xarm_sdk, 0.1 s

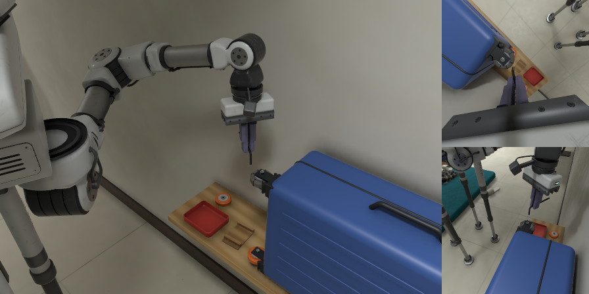R 645 30 380, -1 -9 -100, -98 20 -1, 4. Base. Camera 285 -598 878, 34 75 -57, 90 -43 -2
arm.set_servo_cartesian([645.0, 29.8, 380.1, -179.3, -5.2, -101.8])
arm.set_gripper_position(33)
base.move(0.0, 0.0, 0.0)

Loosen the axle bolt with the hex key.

arm.set_servo_cartesian([645.5, 30.7, 379.7, -179.4, -5.1, -102.3])
arm.set_gripper_position(42)
base.move(0.2, -0.2, 0.0)
